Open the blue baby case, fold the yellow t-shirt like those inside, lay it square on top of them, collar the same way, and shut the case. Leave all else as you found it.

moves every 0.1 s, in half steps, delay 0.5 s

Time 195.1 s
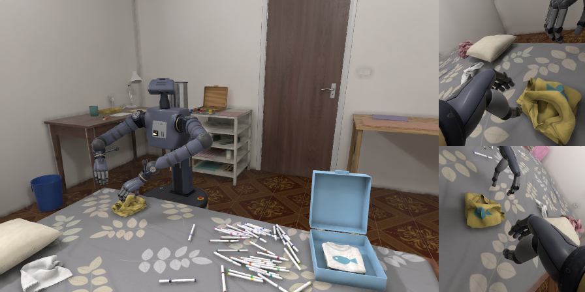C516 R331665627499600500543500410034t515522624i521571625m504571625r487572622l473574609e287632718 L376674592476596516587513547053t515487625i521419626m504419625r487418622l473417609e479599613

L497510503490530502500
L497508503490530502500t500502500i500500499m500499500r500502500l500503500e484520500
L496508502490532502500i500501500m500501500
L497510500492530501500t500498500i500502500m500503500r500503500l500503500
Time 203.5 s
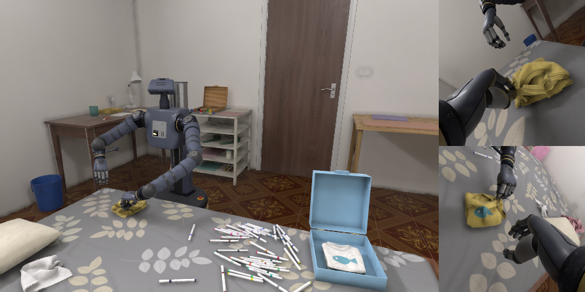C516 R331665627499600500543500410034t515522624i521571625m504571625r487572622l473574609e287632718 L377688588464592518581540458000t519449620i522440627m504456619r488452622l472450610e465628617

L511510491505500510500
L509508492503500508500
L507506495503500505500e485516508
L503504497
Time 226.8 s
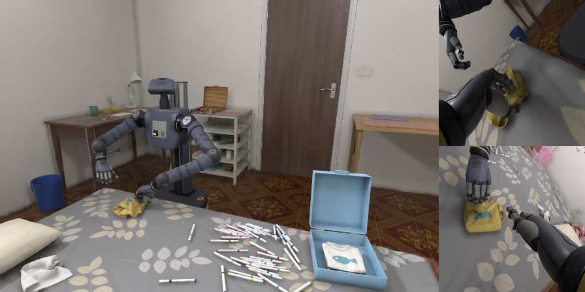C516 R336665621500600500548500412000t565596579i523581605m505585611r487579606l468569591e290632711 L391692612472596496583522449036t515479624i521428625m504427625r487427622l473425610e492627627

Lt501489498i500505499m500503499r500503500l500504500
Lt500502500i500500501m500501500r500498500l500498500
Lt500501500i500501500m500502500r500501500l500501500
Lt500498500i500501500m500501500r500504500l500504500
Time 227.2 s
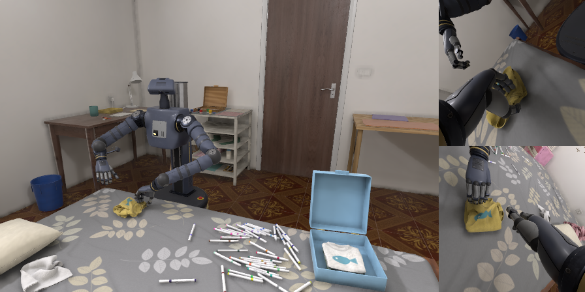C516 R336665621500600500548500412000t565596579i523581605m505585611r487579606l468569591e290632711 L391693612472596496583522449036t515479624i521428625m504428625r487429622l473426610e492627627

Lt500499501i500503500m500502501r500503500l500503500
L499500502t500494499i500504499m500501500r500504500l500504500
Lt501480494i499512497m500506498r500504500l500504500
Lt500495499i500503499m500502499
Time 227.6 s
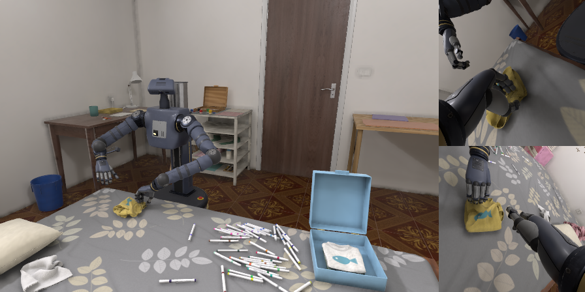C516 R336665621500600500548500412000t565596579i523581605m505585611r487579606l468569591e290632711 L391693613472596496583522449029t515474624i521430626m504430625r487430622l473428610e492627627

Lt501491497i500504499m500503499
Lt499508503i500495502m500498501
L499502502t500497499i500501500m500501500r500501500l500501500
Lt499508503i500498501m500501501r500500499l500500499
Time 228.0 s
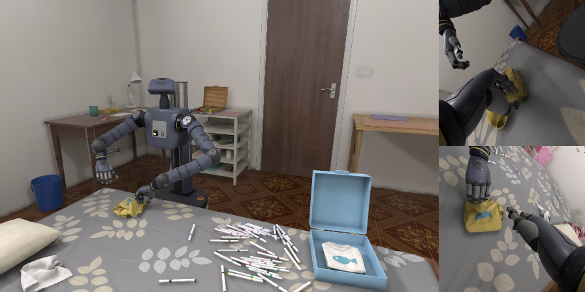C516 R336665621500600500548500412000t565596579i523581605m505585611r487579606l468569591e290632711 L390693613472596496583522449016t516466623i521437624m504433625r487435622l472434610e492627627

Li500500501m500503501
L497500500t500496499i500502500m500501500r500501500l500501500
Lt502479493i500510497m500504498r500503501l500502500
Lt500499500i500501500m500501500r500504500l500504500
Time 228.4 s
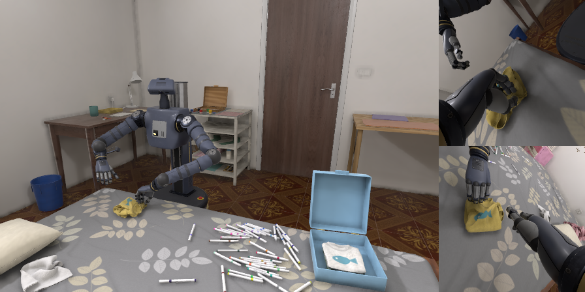C516 R336665621500600500548500412000t565596579i523581605m505585611r487579606l468569591e290632711 L390693613472596496583522449012t515463622i521437624m504434624r488438622l472436610e492627627

Lt501493498i500505499m500504500
Lt503483491i499512495m500507498r500503500l500503500
Lt504471484i499517493m500510496
L499500502t504473485i499517493m500508497r500502500l500502500
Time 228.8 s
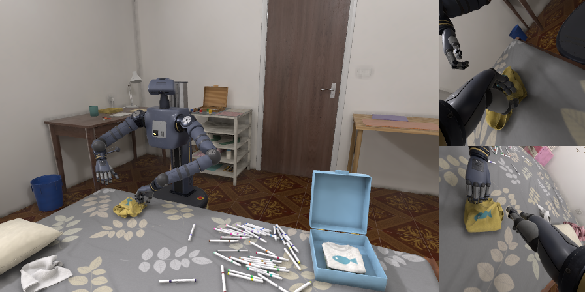C516 R336665621500600500548500412000t565596579i523581605m505585611r487579606l468569591e290632711 L390693613472596496583522449010t515463623i521439625m504437625r488438621l472436609e491627627

Li499517493m500506498
L499500502t506478486i499520491m501507497r500502500l500502500
L499500502t506477485i500521490m501508497r500503500l500503500
Lm501508497
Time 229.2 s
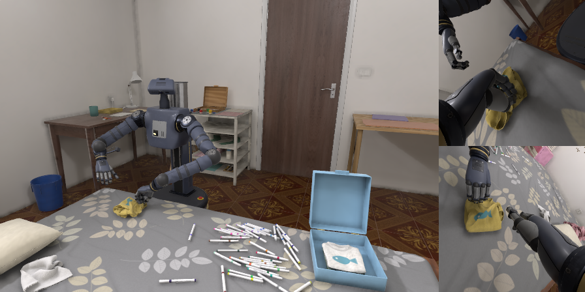C516 R336665621500600500548500412000t565596579i523581605m505585611r487579606l468569591e290632711 L390693613472596496583522449000t515449618i521444623m504444623r487443622l472441609e491627627

L499500502t506477485r500502500
Lt506476484i499522490m501509496l500501500
Lr500501500
Lt500510507i500502501m500501502r500505500l500505500
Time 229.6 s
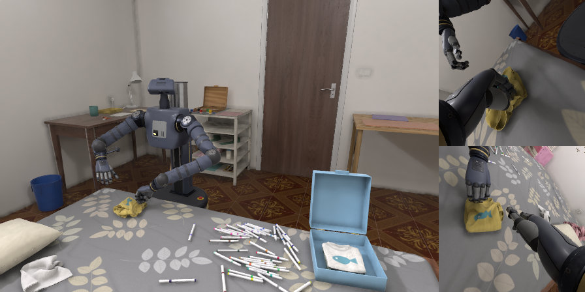C516 R336665621500600500548500412000t565596579i523581605m505585611r487579606l468569591e290632711 L390693613472596496583522449000t515447618i521444624m504445623r487445622l472443609e491627627

Li501503501r500505500
Lt500508505i501505500m499503501r500505500l501505500
Lt501503502i500508499m500505500
Li499508499m500505500
Li499508498m500506499
Lt502487495i499511496m500505497
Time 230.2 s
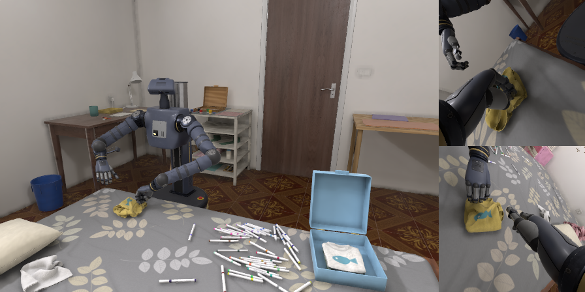C516 R336665621500600500548500412000t565596579i523581605m505585611r487579606l468569591e290632711 L389693613472596496583522449000t514449621i521442626m504446625r487449622l472448609e491627627

Lt504469485i498519492m501509495
Lt507455472i497526486m502512492
hold
hold
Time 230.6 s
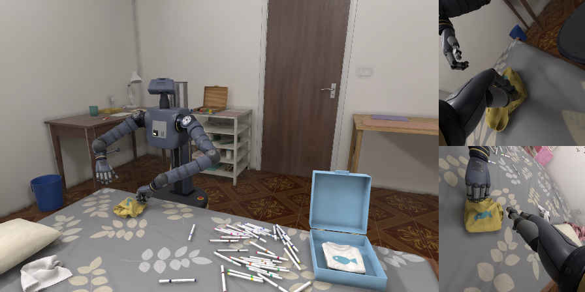C516 R336665621500600500548500412000t565596579i523581605m505585611r487579606l468569591e290632711 L389693613472596496583522449000t515455625i521447627m504449626r487453622l473451609e491627627

L500502500t509464476
L503504500
L503506500
L504508498
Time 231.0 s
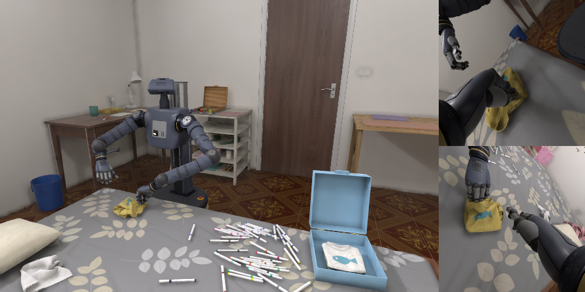C516 R336665621500600500548500412000t565596579i523581605m505585611r487579606l468569591e290632711 L389693613472596496583522449000t512450623i521451625m502450625r487453622l473451609e491627627

L504506498
L505504497
L508502497
L510502498
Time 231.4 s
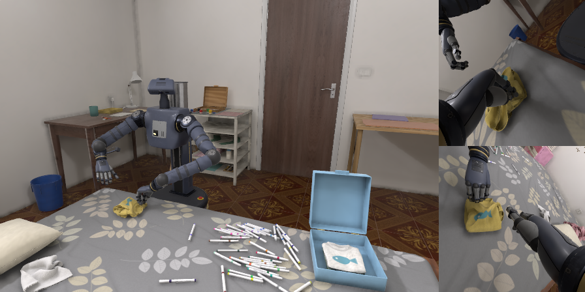C516 R336665621500600500548500412000t565596579i523581605m505585611r487579606l468569591e290632711 L390694613472596496583522449000t512447622i521452625m502450625r487453622l473451609e491628627

L511500496
L510500495
L511502494
L510502495
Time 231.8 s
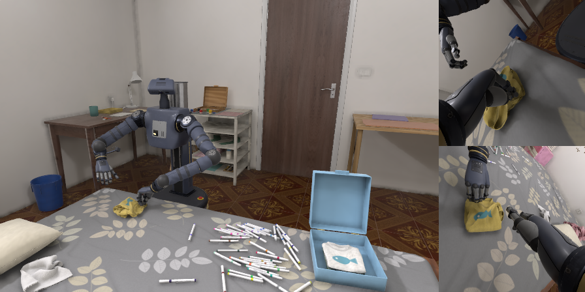C516 R336665621500600500548500412000t565596579i523581605m505585611r487579606l468569591e290632711 L391695613472596496583522449000t512447622i521452625m502450625r487453622l473451609e492628627

L510500495
L510500495
L510502495
L510502495
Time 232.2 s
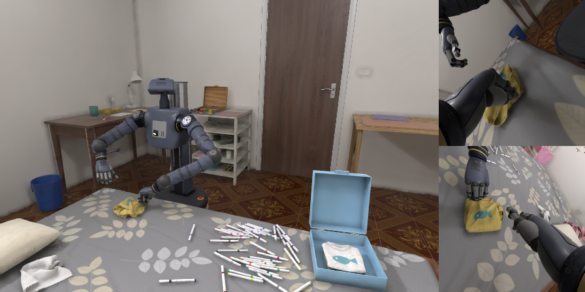C516 R336665621500600500548500412000t565596579i523581605m505585611r487579606l468569591e290632711 L393695612472596496583522449000t513447622i521452625m502450625r487453622l473451609e493628628

L510500495
L508500497
L507502498
L505502497
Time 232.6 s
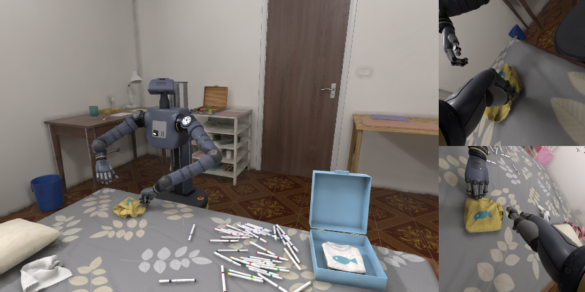C516 R336665621500600500548500412000t565596579i523581605m505585611r487579606l468569591e290632711 L395695611472596496583522449000t513447622i521452625m502450625r487453622l473451609e494627629

hold
hold
hold
hold
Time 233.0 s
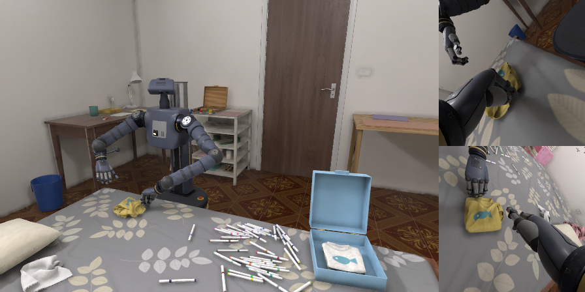C516 R336665621500600500548500412000t565596579i523581605m505585611r487579606l468569591e290632711 L397696610472596496583522449000t513447622i521452625m502450625r487453622l473451609e495627629

hold
Lt502510502i500498500m502499500r500496500l500496500
Li501498501
Lt506473484i498518491m503510495r500501500l500501500
Lt507462476i497526487m502513493
hold
Lt508464477i497524487
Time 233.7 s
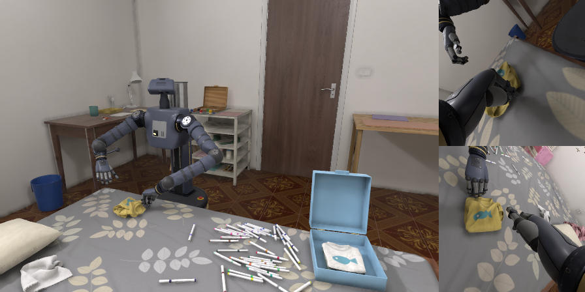C516 R336665621500600500548500412000t565596579i523581605m505585611r487579606l468569591e290632711 L398696610472596496583522449000t513448622i522450625m502450625r487452622l473450609e495627629

hold
Rt504495503i500501503 Li497524487
Rt512473517i499507513m500503504r500502502l500501501 Lt507465476
Rt503442536i498517519m500511510r500509509l501507508
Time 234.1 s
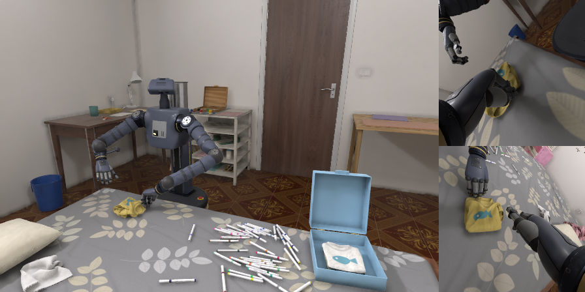C516 R336665621500600500548500412000t565596579i523581605m505585611r487579606l468569591e290632711 L397696610472596496583522449000t513448622i521451625m504449626r487453622l473451609e495627629

Rt472418541i498523513m499518512r501519514l503521514 Lt501499498i499505498m499504498r500496500l500496500
Rt445423528i498512506m499517509r501523512l503530510 Lt501499497
Rt452448510r501514506l502528500 Lt507465475i497524488m500514493r500501500l500498500
Rt474472498i500501500l502513497 Lt507463476l500503500
Rt487488497r500503500 Lt507464477i497523488l500503500
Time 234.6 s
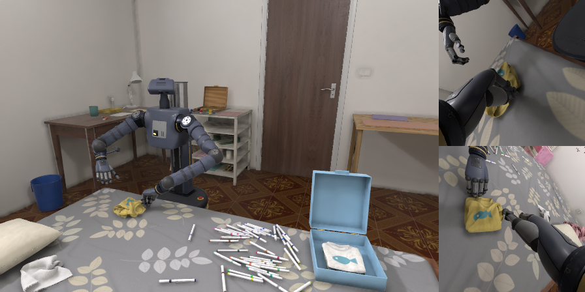C516 R336665621500600500548500412004t575571597i522590619m505589617r487582610l468571594e290632711 L397696610472596496583522449000t514447622i522451625m505449626r487453622l473451609e495627629

Rl501500500 Lt507463477i497523487m496516491r500501500
hold
R500500500500502500500 L502498501t507467479i497520489m496516491r500499500
R500500500500506500500 L503496500t505483491i498509495m499510494r500496500l500496500
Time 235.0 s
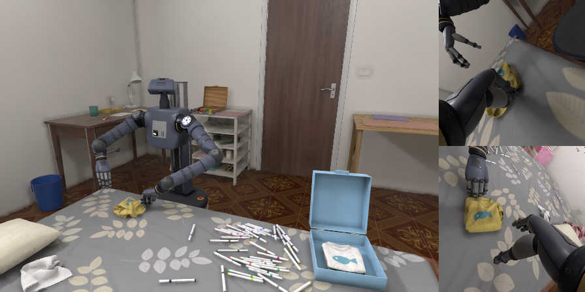C516 R336665621500600500548500412096t522493625i521604625m504606625r488604622l471604602e290632711 L397696610472596496583522449000t514449622i522452625m509447627r487452622l472449609e495627629

R500500500503512500500t500501501i500499501m500499500r500499500l500499501 L505496497t503506500i499496500m499500498r500492500l499492500
R500500500506520500500 L508494497t502518502i501488502m499493500r500488501l499490500
R501500498506526500500t500502501i500498501m500497500r500498500 L512492495t502517502i502491502m499497499r500492500l500493500
R501500498506530500500m500498500 L512488495t502522503i502485502m499490500r500491499l500491500
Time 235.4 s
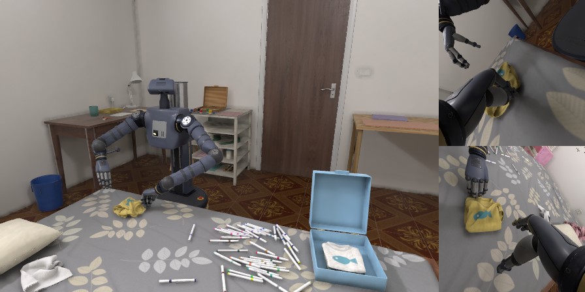C516 R336665621500600500548500412096t515488623i521606624m504606625r487607622l472604602e290632711 L398696610472596496583522449000t513448622i521453625m505446628r487453622l473451609e495627629

R501500498507532501500t500504501m501500500r500498500l500499501 L514488493t501510501i501493500m500497499r500496499l501494500
R501502498507532501500t500502501i500499501m500498500 L514486493503498500500t501508500i500493500m500494499r500493500l500493500
R503502497507532501500t500503501m500499500r500498500l500498501 L512486495505494497500t501505500i499495500l500495500
R501504498508532499500t500510502i500494501m500497500 L512486495505494497500i499497500
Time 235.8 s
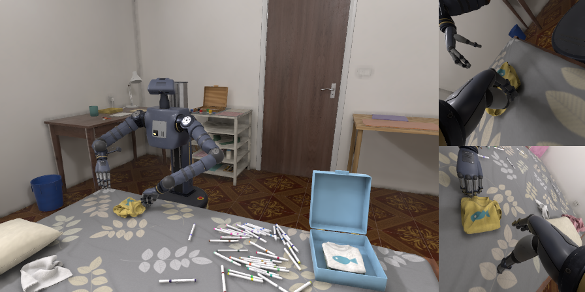C516 R336665621500600503535503406096t515489623i521603625m504605625r487605622l472603603e290633711 L399694609472596496583522449001t513459622i522444626m504441627r487442622l472441609e497626630

R501502498507532501500t500501500i500498500m500500499r500497500l500498501 L512486495507494498500t501502501r500498500l500498500
R503502497507534501500t500511502i500497501m500496500 L512484495507494498500m501499500
R503502497507534501500t500497499i500506498m500497500l500501499 L512484495505494497500t501501501i500499500m501499500r500498500l500498500
R503504497506532500500i500504498r500499500l500499500 L511484494505496497500
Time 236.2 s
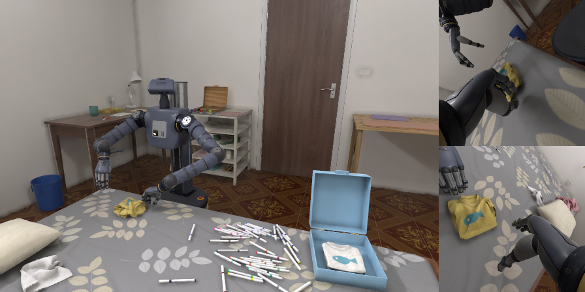C516 R337665620501600508512508401095t515492624i521602625m504603625r488603622l472602604e293634708 L402692608473596498584522451022t514471623i522435626m503435626r487435621l472433609e499624630

R504504498506532500500t500496498m500497500r500498500l500501500 L511486494508496497500t500501500i500498500m500498500r500498500
R504504498508532499500m500498500r500498500l500498502 L512486495507494498500
R503504497508532499500t500501499m500497500r500497500l500497502 L512486495505494497500t500501500l500498500
R503504497507532501500t500501500l500497501 L512486495505494497500t500501500r500499500
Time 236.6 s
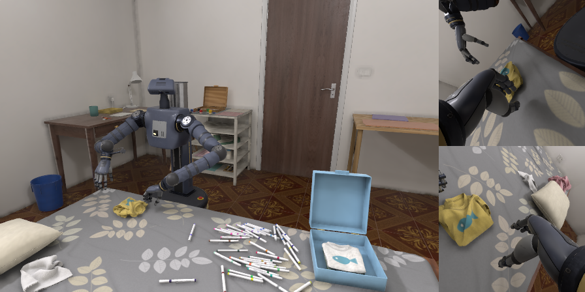C516 R337666620504599513487513402082t515501626i521596627m504600625r488600622l472600604e296635704 L405688607475597501587523456025t515474624i521434626m504433626r487433622l472431609e501622630

R503504497506532500500t500505501i500506498r500497500l500498501 L512486495505494497500t500502500i500498500m500499500r500499500
R504506498504534498500t500519501i500499500m500495500e516500482 L512486495505496497500r500499500
R507506498504534498500t500502500i500502498m500497500r500497500l500499500 L512486495505496497500
R507506498503532497500t500501500i500502499 L514488493504494498500
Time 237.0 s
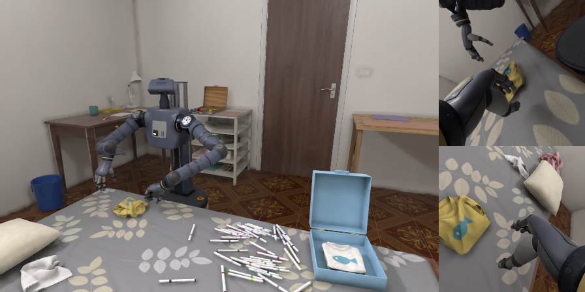C516 R338667620508598516464518409084t515497624i521595627m504597625r488598622l472598606e300636700 L408685606477597505589523460028t515475624i521432626m504431626r487431622l472429609e502620631

R510506498503532497500t500510499i500500499m500495500r500498500l500499501 L515488495500494500500m500499500
R511510499503534497500t500497499i501505497m500499500 L515488495500494500500
R515510498503534497500t500496499i501501497m500499500r500498500l500498501 L514488496500494500500
R515510498503532497500i501499497r500498500e515496483 L515488495500494500500
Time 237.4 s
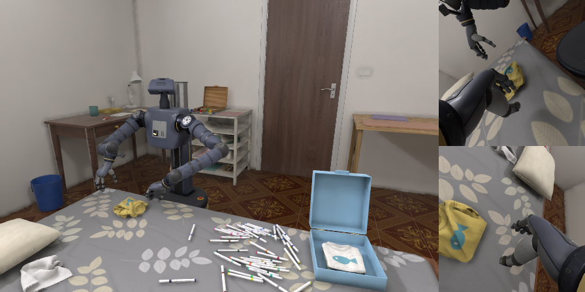C516 R339668619513598517442522421069t515509625i520592628m504593625r488595622l472595607e304637696 L410682605479597508591523464031t515476624i521430626m504430626r487430622l472428609e504618631

R515510498501532498500t500503500i500505500m500498500r500497500l500498501e507486483 L515488495500494500500r500499500l501499500
R514510496501534498500t500501500i500500501e507484483 L515488495500494500500
R515512498503534497500t500503500i500496500m500499500r500497500l500498501e510486482 L515490495498494499500l500499500
R515512498503534497500t500513500i500488500m500497500e510488482 L515490495498494499500
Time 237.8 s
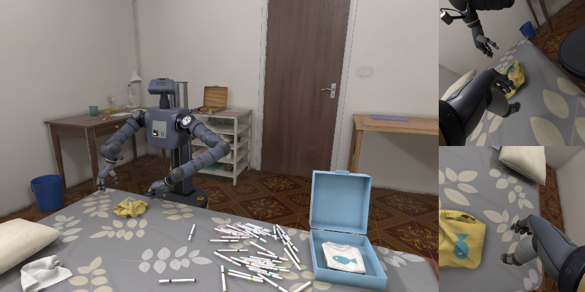C516 R342670619520597515425525439071t515506624i521593626m504591625r488593622l472594607e310639693 L414680603479597507592523469032t515476624i521430626m504430626r487430622l472428609e507615633

R517514499501532496500t500501500i500500499r500497500l500497501e510490482 L515490495501494498500t500501500
R515514498501532496500i500498499e509488484 L514488493
R513512498503534497500t500495500i500498499m500498500r500498500l500498500e512486484 L514488493500494500500
R514512499503534497500t500499500i500501500m499500500e515488483 L515490495500494500500
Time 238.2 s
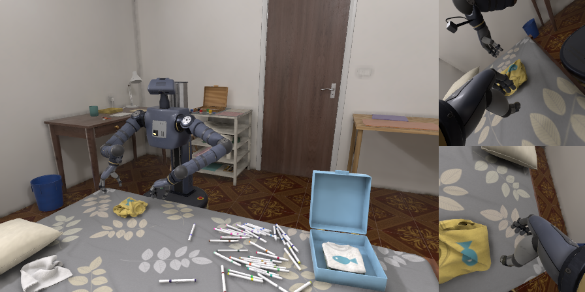C516 R345672618525596510413527460069t515506624i521592626m504589625r488590622l472592608e311636689 L417677602479598506594522473032t515476624i521430626m504430626r487429622l473427609e509612634

R514512499501532498500t500510500i500498501m500498500r500498500l500499500e512488484 L517490496500494500500i500499499
R513514498502532501500t500501500i500497500l500499500e513488482 L517490493500494500500
R511516499500534503500t500507500i500493500m500498500r500498500l500498500e516488482 L517490493500494500500
R511516499500534503500t500497500i500497500m500498500e517488483 L515490495500494500500
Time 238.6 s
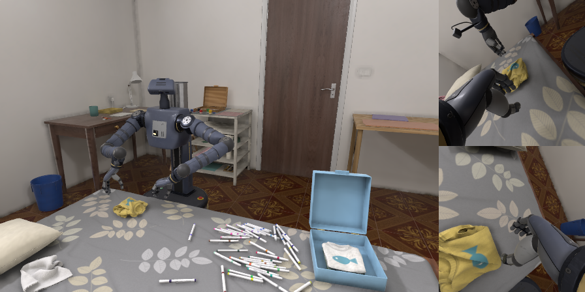C516 R349675617529595505406530483063t515508624i521587625m504586625r488587622l472588609e314634685 L420675601479598505595522477032t515477624i521430626m504430626r487429622l472427609e512610636

R513516498500532503500t500499500i499500500m500499500r500498500l500498500e517488483 L515490495498494499500m500499499r500499500l500499500
R513518498502532504500t500497500i500500499m500498500l500499500e520490483 L515492495498494499500
R511518499500532503500t500502500i500499500m500499500r500498500l500499500e517490483 L517492493m500499500
R508516499500528503500t500507500i500496500m500499500e515488486 L515492495500496500500
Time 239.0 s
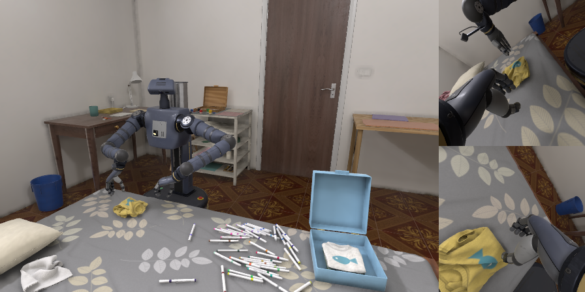C516 R351679617529596498405529507056t515513625i521584625m504585625r488585622l472586609e317631682 L424673600479598505596522481033t515477624i521429625m504430626r487429622l472427609e514607638

R508512499500524503500t500500499i500499500m500499500l500499500e513490488 L512494495500496500500
R506510500502518501500t500498500 L508496497500496500500
R503506500500510500500m500499500 L507498498
R503502500500504500500
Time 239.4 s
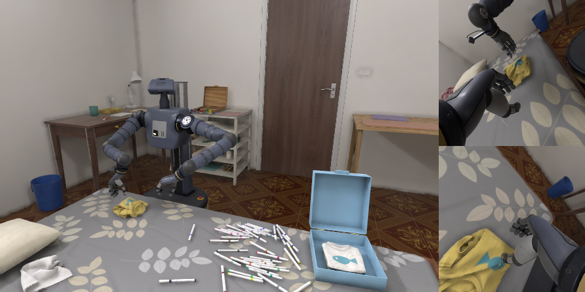C516 R354682616526596492409527530055t515512625i521583625m504583625r488583622l472585609e321629679 L427671598479598503597521485033t515477624i521429625m504429625r487428622l472426609e516605639

L500498500
hold
hold
R500502500
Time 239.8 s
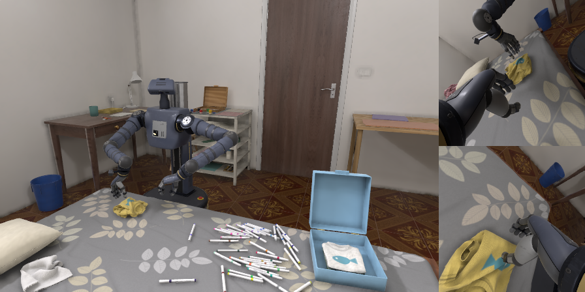C516 R355685616523597489413526543054t515513624i521581625m504582625r488582622l472584609e323628677 L429670597479598502597521488034t515477624i521429625m504428625r487428622l472426609e517603641

R500506500
R500512500
R500514500
R501516498
R501518498
